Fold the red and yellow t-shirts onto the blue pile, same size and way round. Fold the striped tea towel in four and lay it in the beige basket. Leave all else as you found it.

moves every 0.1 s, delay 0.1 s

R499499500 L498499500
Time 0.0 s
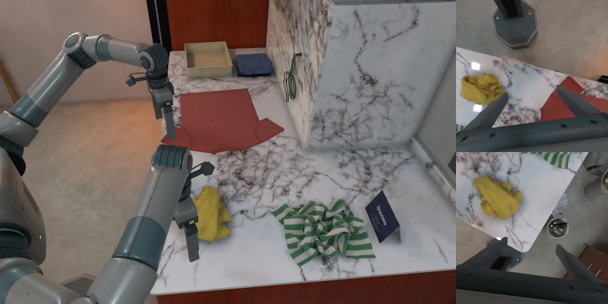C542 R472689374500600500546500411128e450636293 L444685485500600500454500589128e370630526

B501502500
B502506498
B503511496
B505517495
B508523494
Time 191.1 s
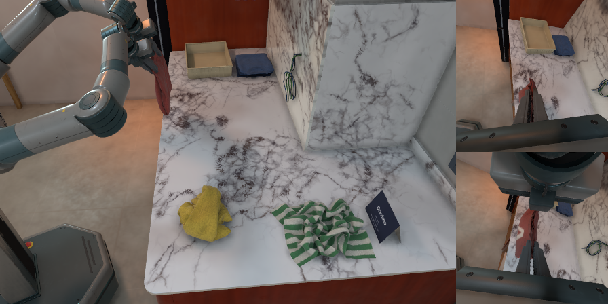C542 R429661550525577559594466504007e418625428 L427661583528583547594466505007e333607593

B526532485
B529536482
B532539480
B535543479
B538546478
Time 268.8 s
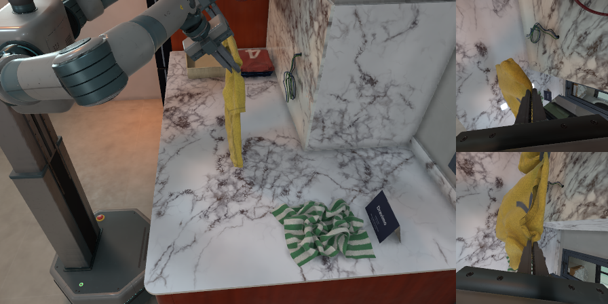C542 R508627478559576528578438505004e440575379 L504627541562576480578438505004e427585631

R530513501501500479500 L530512502501500479500
R533511501501500479500 L532511503501500479500
R535509502502500481500 L534508503501500481500
R536507502502500483500e511527504 L535507503501500483500
R538505502501500485500 L538505502501500484500
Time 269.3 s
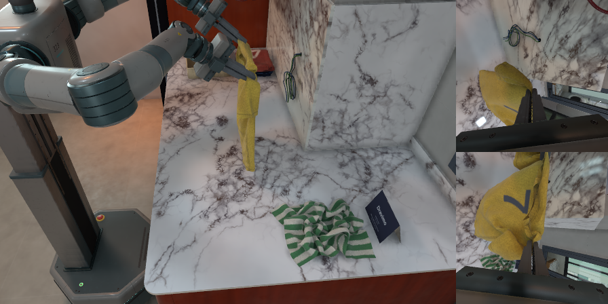C542 R522632479578555529557418504004e444587379 L518632542581556481557418504004e429596632

R540505502501500486500 L540505502501500486500
R543504502500500486500 L543504503501500486500
R545503502501500487500 L545504503500500487500e512521488
R540502501501500489500 L540502503500500489500e511518488
R532500501501500491500 L532500502500500491500
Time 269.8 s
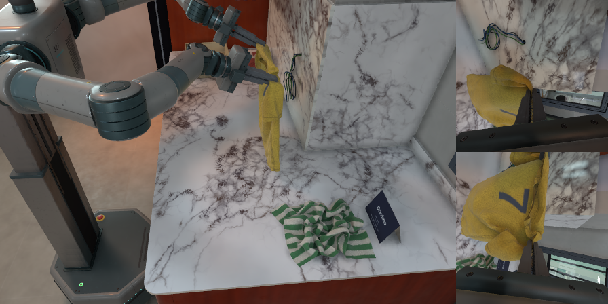C542 R541635480587539530540408503004e449597383 L537635543590539482540408503004e433606629

R518499500 L518499501
R507498500500500497500
hold
R498498500
L499499500
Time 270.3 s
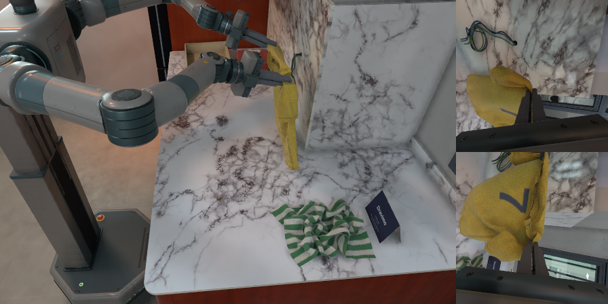C542 R548635481589533530534406502004e450600384 L543635544593533482534406503004e434608627

hold
hold
L499499500
R499498500 L499498501
L499498501
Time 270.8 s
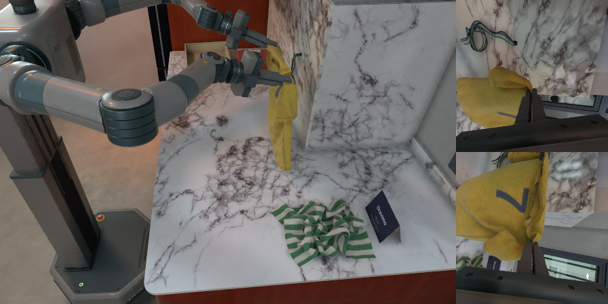C542 R548635481589533530534406502004e450600384 L544635544593533482534406503004e435608627

hold
hold
R499499500 L499499500
hold
hold
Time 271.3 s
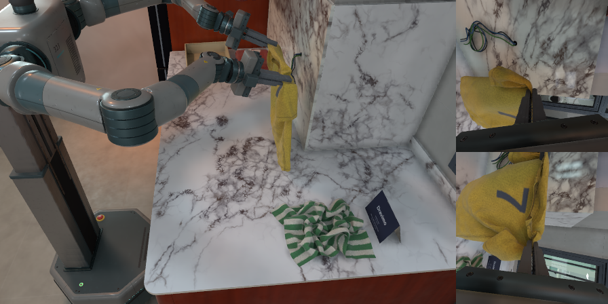C542 R548635481589533530534406502004e450600385 L544635544593533482534406503004e434608627

hold
R497505500 L497505500
R495512500500500501500 L495512500500500501500
R492522499500500502500e502508502 L491522500500500502500
R488529499500500503500e501510500 L487528499500500503500
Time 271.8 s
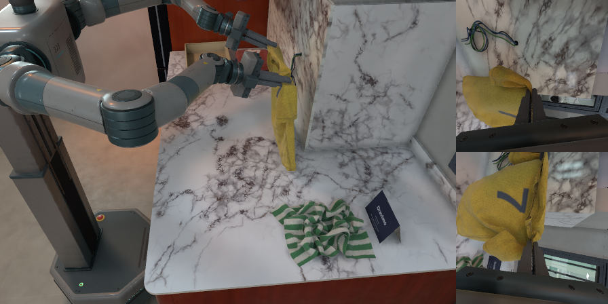C542 R547638481589534530535406502004e450601384 L543638544592534482535406503004e434610627

R481533499500500504500e500515498 L481533499500500504500
R475536498499500505500e499517496 L476535498500500504500
R468536498499500505500e497518493 L469536498500500505500
R462536497499500505500e496518493 L462537497500500505500
R457538498500500505500e495521493 L457538497500500506500
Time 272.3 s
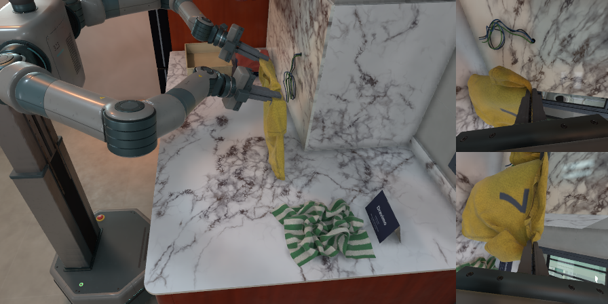C542 R538653480587540530541409503004e449608382 L534652543590540482541409503004e432617630

R454537497500500505500e494519491 L454537497500500506500
R453537497500500506500 L452537498500500506500
R452538497499500506500 L452537497500500505500
R454538498499500506500 L453538498500500505500
R455538498500500505500 L456538497499500505500e491520505
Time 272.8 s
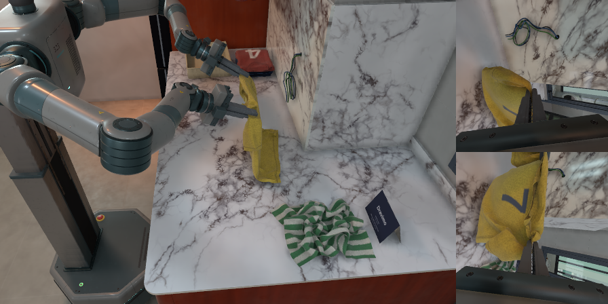C542 R519669479583547530548412504004e446617378 L515669542586547482548412503004e427626634

R457538497500500505500 L457538497499500505500
R457538497500500505500 L457538497500500505500
R457539497499500505500e495525499 L457539498500500505500
R457538498499500505500e496523500 L457538498500500505500
R458537498499500505500 L457538498500500506500
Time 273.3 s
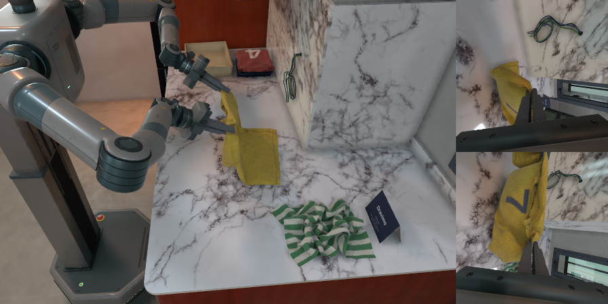C542 R500686478579553530554416504004e444627376 L496686541583553481554416504004e423636635

R458537498500500505500 L458537497500500506500
R458536498500500505500 L459536497500500506500
R459536497500501505500 L459535497500500505500e491522499
R460534497499500505500 L460534497500500505500e491521499
R460534498500500505500 L460533498499500505500e489522499
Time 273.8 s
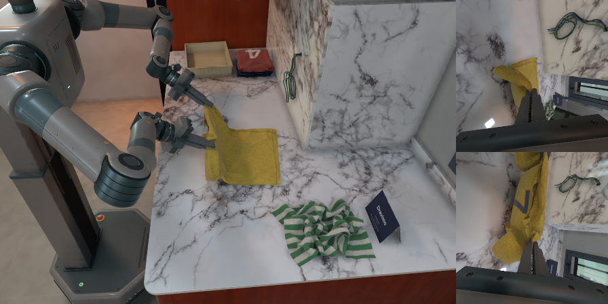C542 R483702476575559529560420504004e440640376 L479702539578559481561421504004e419646635

R460533498500500505500e493524502 L460533498499500505500e487523498
R460533498500500505500e492524503 L460533498500500505500e487523499
R461532498499500505500e491523503 L461532498500500505500e487523498
R462531498499500505500e490524503 L462531497500500505500e488523497
R464529498499500505500e490523502 L464529498500500505500e488520498
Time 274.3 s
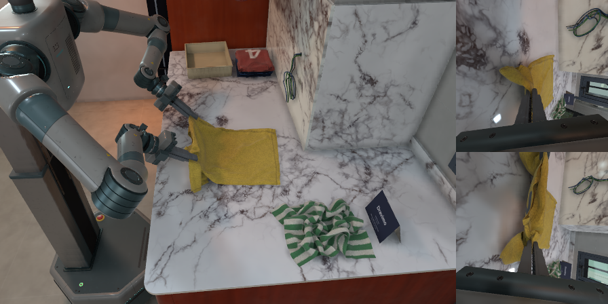C542 R466716476571564529566425504004e436650377 L462716538574565481567425505004e413656634

R466527498500500505500e490521502 L466527498500500504500e489518498
R469524498500500505500e490518502 L469524498500500504500e489516498
R471522498500500504500e491517502 L470523498500500504500e490515498
R473520498500500504500e492515502 L473520498500500504500e491513498
R475519498500500503500e492514502 L475518499500500503500e491512498
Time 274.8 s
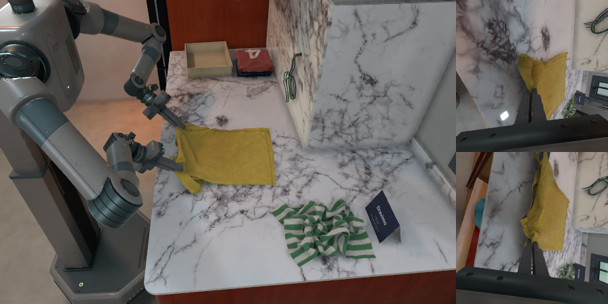C542 R453727475567569529571430505004e432659378 L449728537570569481571430505004e408664633

R477517499500500503500 L477516499500500503500e492510499
R479515499499500503500 L480515499499500503500e492509499
R483511499 L484511499e494507499
R488507499500500502500 L488508499500500502500
R493504499 L492504500
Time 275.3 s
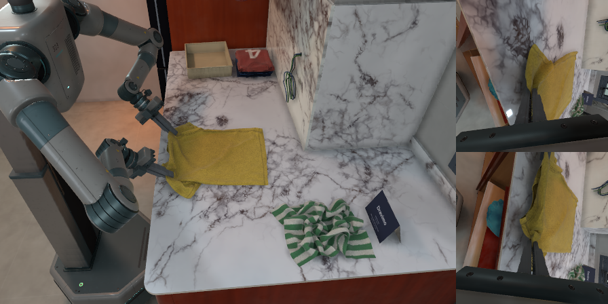C542 R444734474564572528574432505004e429664378 L440734537567572480574433505004e405668632

hold
hold
hold
hold
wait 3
R498499498500500500506 L499499503500500500506
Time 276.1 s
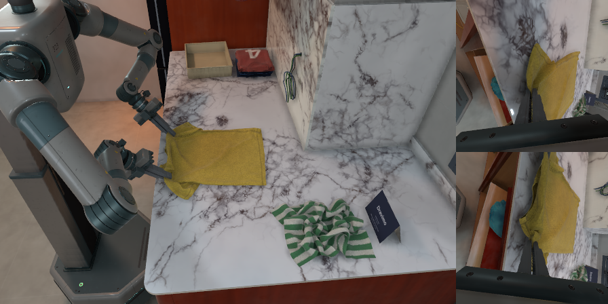C542 R443735474563572529574433505004e428664378 L439735537566572481574433505004e405668632

R497499497 L499500506
R497500495 L499500509
R497500495 L499500510
R497500494 L500499510
R497500494 L500499509
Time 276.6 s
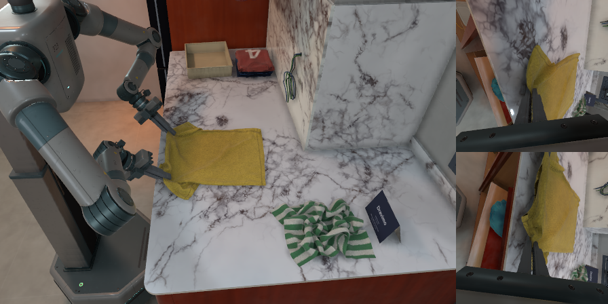C542 R443735472563572529574433505004e427664376 L439735540566572481574433505004e402666635

L500499506
L499500504
hold
L499500501500500500500
hold
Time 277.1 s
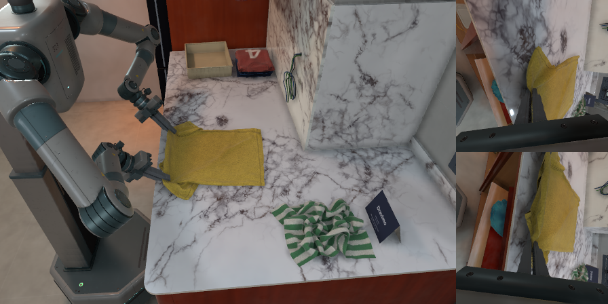C542 R442735471563572529574433505004e426663375 L439735542566572480574433505004e401665637

hold
R498499499499500496500 L498499501500500496500
R498498499500500491500 L497498501501500491500
R497499499500501488500 L497498500501500488500
R497498499500501487500 L497498500501500487500e490514495
R497498499500501487500 L497498500501499487500
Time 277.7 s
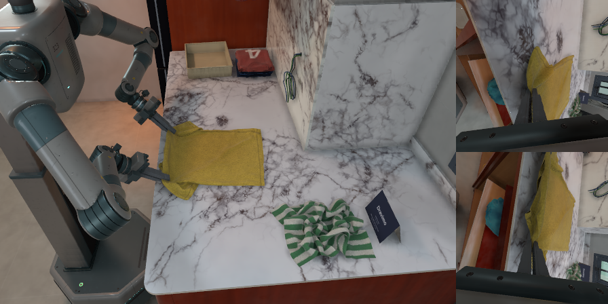C542 R441735472571565529566425505004e423668376 L439735542574564480566425504004e398669636

R498498499500500487500 L497499500501500488500
L498499500501500491500
hold
R499499499500501498500
hold
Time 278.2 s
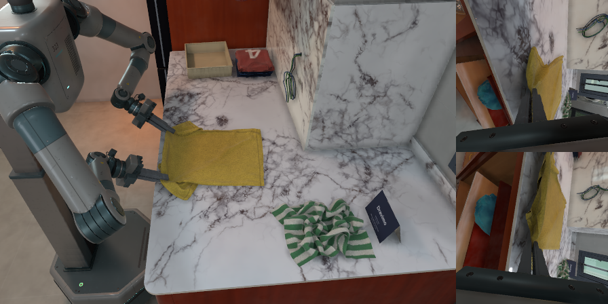C542 R441735471577556530558418504004e420672377 L438735541581556481557418503004e395673635

hold
hold
R500500499500500500513 L498499500500499500513
hold
L498499500
R499499500
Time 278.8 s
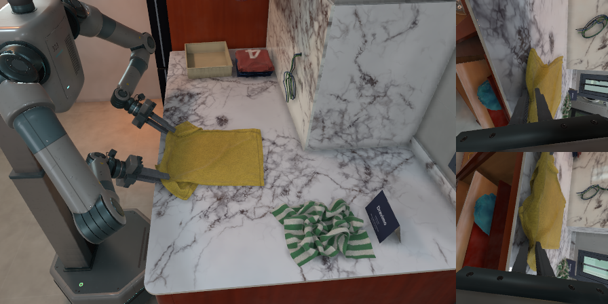C542 R441735471577556530557418504017e420672377 L438735542581556481557418504017e395673634

hold
R497498499e502499502 L498499501
R495498498 L495498502
R491497495 L490497505
R486496491e487502490 L484496507
R479495485e474503481 L477495511
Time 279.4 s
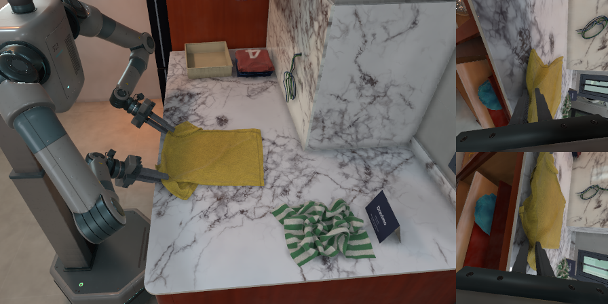C542 R440734470577556530557418504017e419672376 L436734543581556482557418504017e393673636

R474493479 L471493515
R477492473 L473492521
R486491469500500500500e475482467 L482491527e482478524
R500491461500500501500e471469458 L494491536500500501500e483464531
R511491453e471454452 L504491545500500502500e483453536
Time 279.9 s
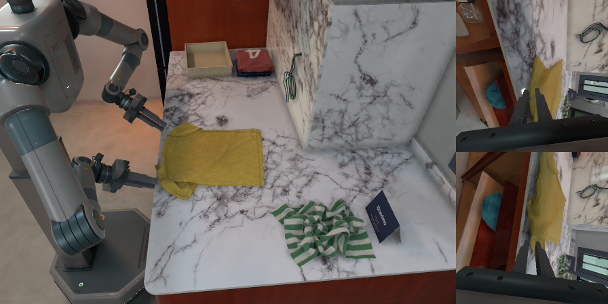C542 R431731460577556529558418504017e407668362 L427731551581556482558418504017e385666644

R519490446500500502500e473442451 L511490551
R524489443500500502500e474437455 L515489554500500502500
R526488449500500503500e477440463 L518488549499500502500
R528487459500500503500 L521488541499500503500
R528487475499501507500 L523488528501499508500
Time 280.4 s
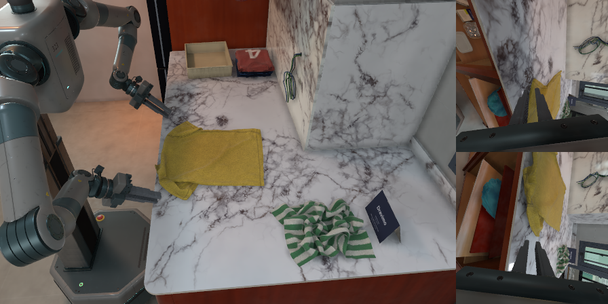C542 R441727438575559529560420504017e396643344 L432727572579558481560420504017e375643659

R529487488497502512500 L526487517502498513500
R530487497495503517500 L528486508503497518500
R530486501494503520500 L529485504503497521500
R530485503494503521500 L530485502503497522500
R531484504494503522500e546467517 L531484502503497522500
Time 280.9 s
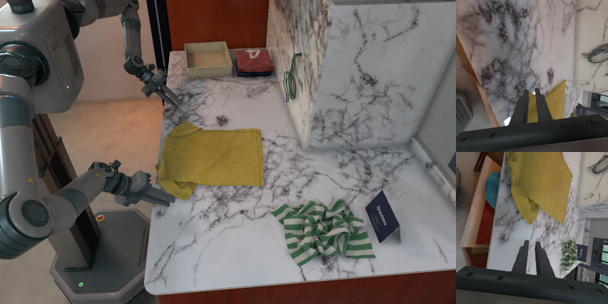C542 R454722434562575523576435506017e404631344 L445722579565575486576435504017e381631660

R533483504494504522500e551463522 L533484502504497522500
R536482505494504523500 L536482502504497523500
R534483505494504520500 L535483502503497521500e551467480
R529485505495503517500 L529485501502497517500
R518490503497502512500 L519489500502498512500
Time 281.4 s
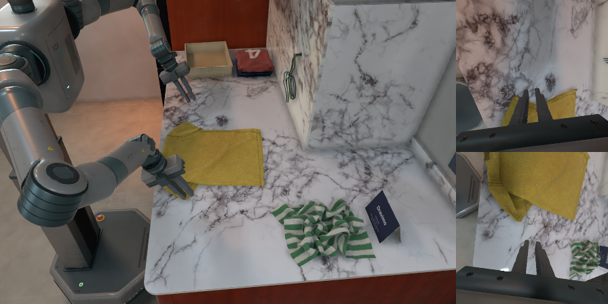C542 R470716436537592513592462507017e424616354 L460716580538592492592462505017e400618654

hold
R500497500
hold
hold
hold
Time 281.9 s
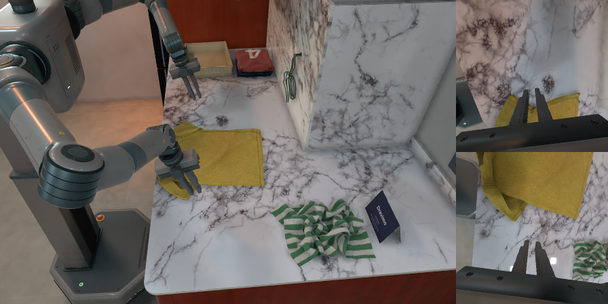C542 R473714436530595511595469506017e427613356 L463713580531595493595469506017e404615652

hold
hold
R499499500 B504502500
B514508501
B524514503
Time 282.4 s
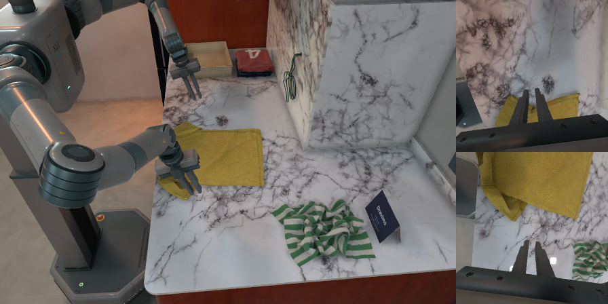C542 R474713437530595511595469506017e429613358 L464713580531595494595469506017e407616654

B527515503
B521512502
hold
R492496496500500499500
hold
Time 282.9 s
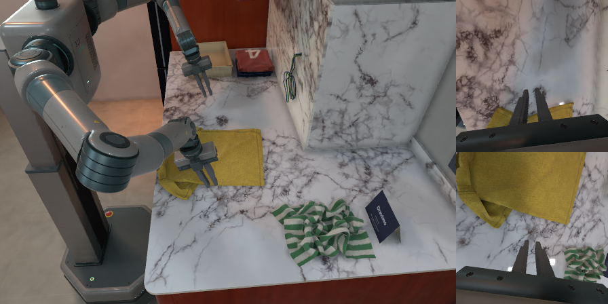C542 R486714446529595511595470507017e438613364 L475715589530595493595470507017e413616660

R495498496
hold
hold
hold
hold
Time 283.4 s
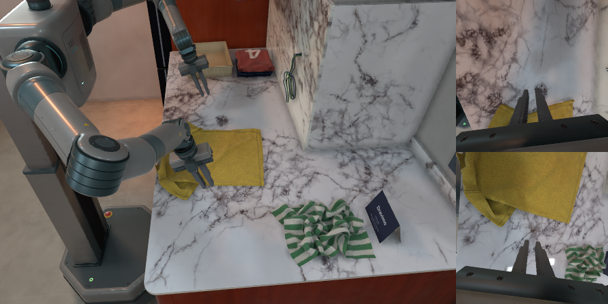C542 R484714444530595511595469507017e438613364 L474714587531595494595469507017e414616659

hold
hold
hold
hold
R499498501500504501521 L505497492501504500521
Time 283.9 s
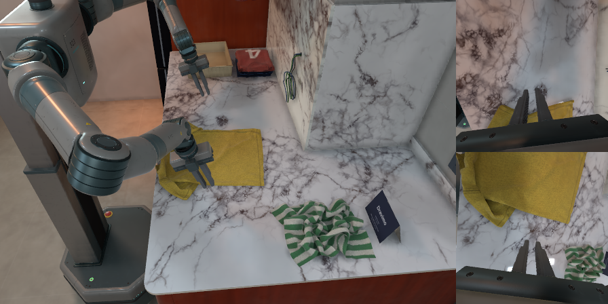C542 R484713444530595511595469507017e438613364 L473713587531595494595469507017e414616660

R496495502501508502500 L509494481503508500500
R492492502502514503500 L516489467505513500500
R491490503503518504500 L521486456507517501500
R490490503503521505500 L525484449508520501500
R489489504503522506500 L527484446509521501500e558483451
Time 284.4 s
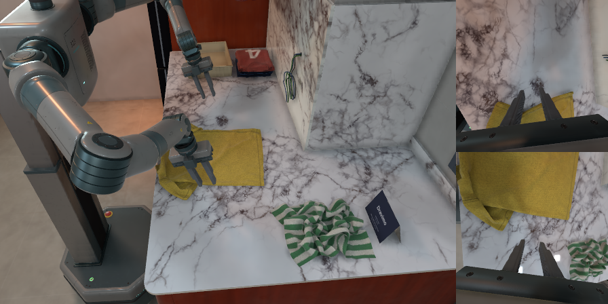C542 R482711445528596508596473490038e439613365 L479710576530595495595470489038e429613649

R489489504503523506500 L527486446509522501500e554482447
R488489504503523506500 L527486446509522500500e550481445
R488489505504522506500 L525486446508522500500
R488489505504522506500 L525486445508521500500
R488489505503522506500e506496505 L525487445508521501500
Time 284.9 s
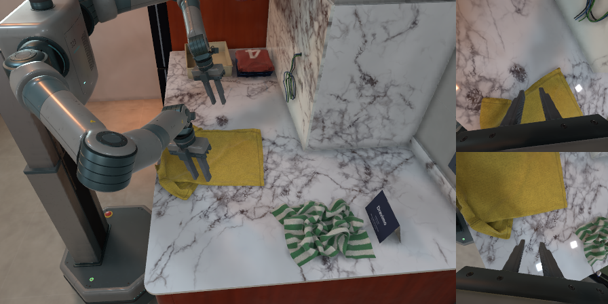C542 R477707447522598505589483457038e441613366 L492705553527596498586475456038e450605626

R488490505503522506500e506496505 L526488445508521501500
R489490506503522506500e506496505 L526489445508521501500
R488490506503522506500e504499503 L525491445508521500500
R488489506503522506500e504499504 L525490444508521500500
R487490505503522505500e503498503 L525491444508521500500
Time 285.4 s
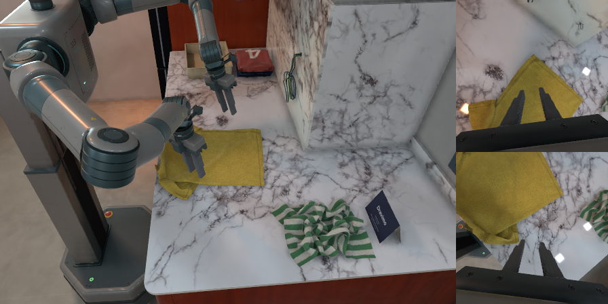C542 R473703449514599504571492430038e443611368 L503700529525597502568484429038e463601600

R487490506503521505500 L525491444507520500500
R487491506503520505500 L525492443507520500500
R487491507503520506500 L525492443507520500500
R487491507503521506500 L525492443507520500500e506507432
R487491507503521506500 L524493443507520500500e502507431
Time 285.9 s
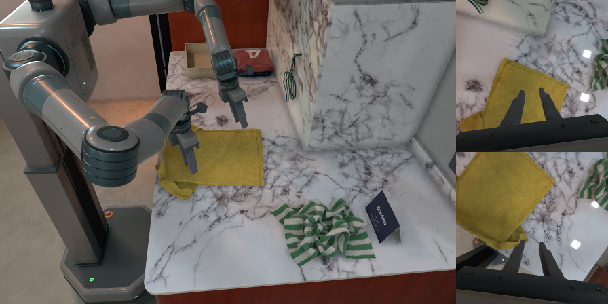C542 R468699451507600504546501411038e443610368 L515697505525597506543494410038e468602572

R486491507503521505500 L524493443507520500500
R487491507503520505500 L524494442508520499500
R487491507503520505500 L523495443507519499500
R488493506502517505500 L520496451506516499500
R490494505502513504500 L515497463504512499500
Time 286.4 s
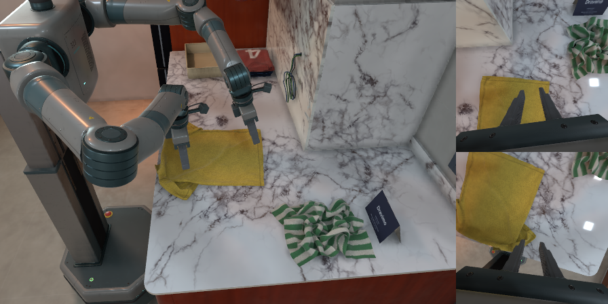C542 R463696453501600508516507402038e442610368 L526695479525596509515506401038e466608541

R493496504501508502500 L509497479503508499500
hold
hold
R499499502
hold
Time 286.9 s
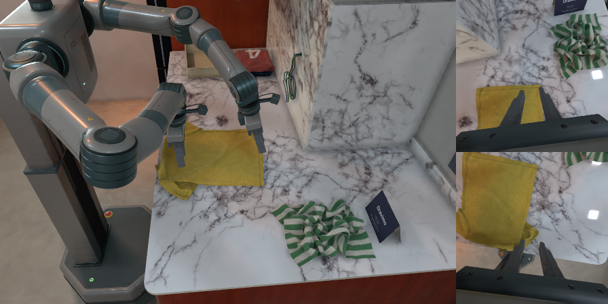C542 R461695454500600509506509401038e442610368 L529695472527596511506509401038e464610533

hold
hold
hold
L498498503
hold
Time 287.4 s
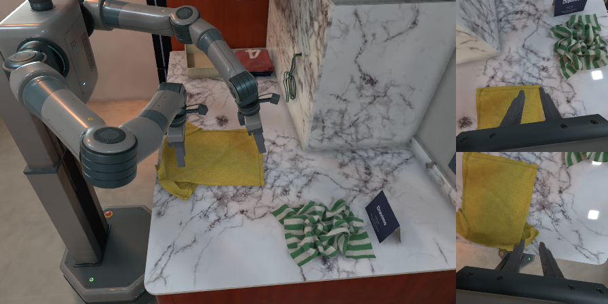C542 R461695454500600509507509401038e442610368 L530695472527596510506509401038e464610533

hold
hold
R499499501 L498499501
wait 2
R500505509501499499512
R501512519501498497500
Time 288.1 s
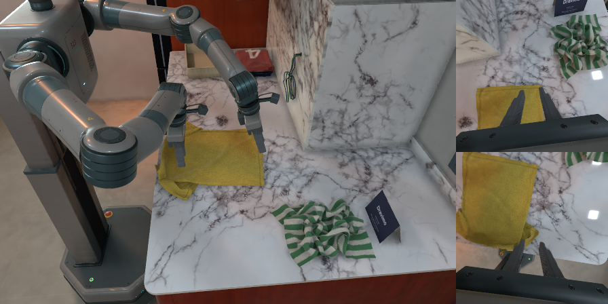C542 R461695454500600509507509401039e443611368 L529695472527596510506509401038e464610534

R502521532502497495500e522513522
R502526542502497493500
R501529547502496492500
R500529549503496492500
R498527548503496492500
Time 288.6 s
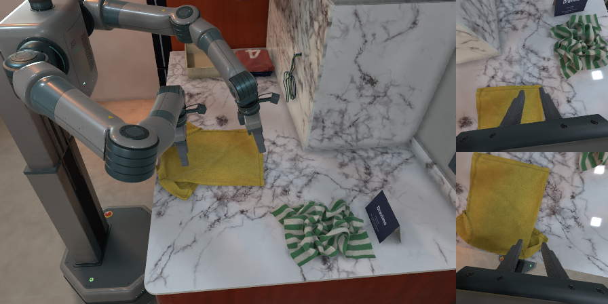C542 R462705469507599511512510401050e454619381 L530695472527596510506509401038e464610534

R496524548504496491500
R494521547504495490500e520528539
R492519547504494489500
R487518547504494487500
R481517546505493486500
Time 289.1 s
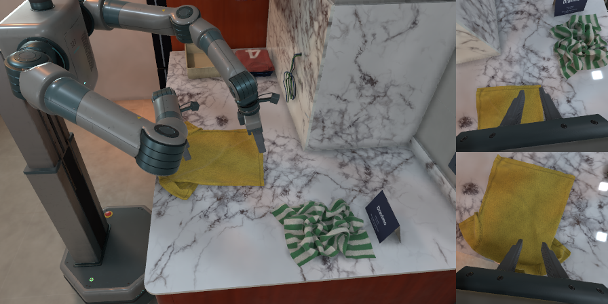C542 R461715489520597517521513403050e463632399 L529695472527596510506509401038e464610534

R473515545505493486500
R467513545505493486500e504546547
R461512544505493486500e501547552
R458510543505493486500e498547554
R462507537504494488500
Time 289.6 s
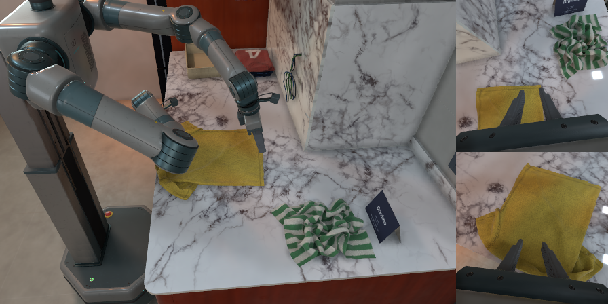C542 R448722507536589527534514407050e464653420 L529695472527596511506509401038e464610534

R469504528504495491500
R480502517
hold
hold
hold
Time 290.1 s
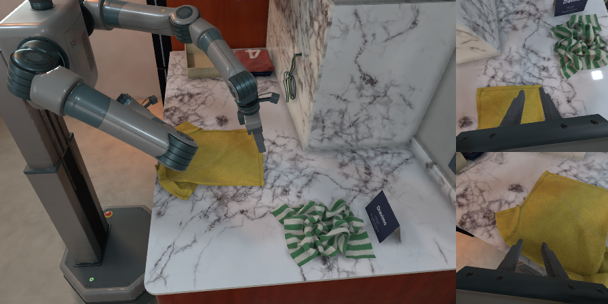C542 R438724516543584533540514409050e462662430 L529694472527596510506509401038e464610533

hold
hold
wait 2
R499500502
hold
hold
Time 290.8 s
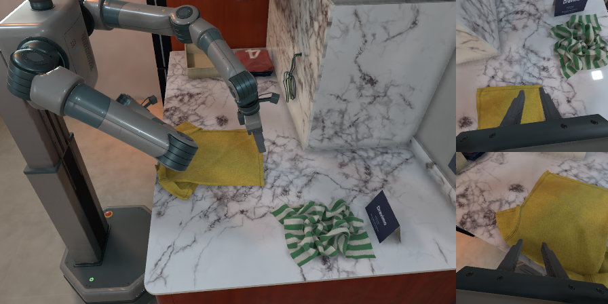C542 R438724517543584533540515409050e462662430 L529695472527596510506509401038e464610533

hold
hold
R499499501498497500497
R498499501496493500497
R498499503494487500500e513477501
R498500503493482501500
